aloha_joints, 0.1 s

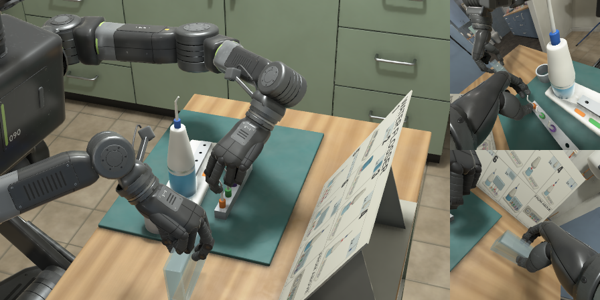R joints 114 44 -91 96 -104 69 -136, 603 -180 108, 0 0 -100, 98 19 0, 28, tips 15 24 124, 23 67 125, 7 67 126, -10 43 56, -22 42 51. L joints 103 13 -80 46 129 -92 -62, 567 24 95, -21 -5 -98, 21 97 -10, 19, tips 15 -30 124, 24 -64 125, 6 -64 125, -10 -40 66, -22 -39 60. Torso joints 181. Base. Camera 1083 -901 954, -39 70 -60, 89 45 -4
[1.794, 0.227, -1.400, 0.799, 2.244, -1.604, -1.076, 0.20, 0.015, -0.030, 0.124, 0.024, -0.064, 0.125, 0.006, -0.064, 0.125, -0.010, -0.040, 0.066, -0.022, -0.039, 0.060, 1.982, 0.771, -1.595, 1.667, -1.820, 1.211, -2.375, 0.29, 0.015, 0.024, 0.124, 0.023, 0.067, 0.125, 0.007, 0.067, 0.126, -0.010, 0.043, 0.056, -0.022, 0.042, 0.051, 0.181, 0.000, 0.000, 0.000]

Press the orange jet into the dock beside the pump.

[1.741, 0.240, -1.399, 0.829, 2.216, -1.565, -1.096, 0.20, 0.015, -0.029, 0.124, 0.024, -0.064, 0.125, 0.006, -0.065, 0.125, -0.010, -0.040, 0.065, -0.022, -0.039, 0.060, 1.983, 0.771, -1.595, 1.667, -1.820, 1.212, -2.375, 0.14, 0.016, 0.039, 0.120, 0.022, 0.059, 0.123, 0.007, 0.061, 0.123, -0.010, 0.043, 0.056, -0.022, 0.042, 0.051, 0.181, 0.000, 0.000, -0.001]
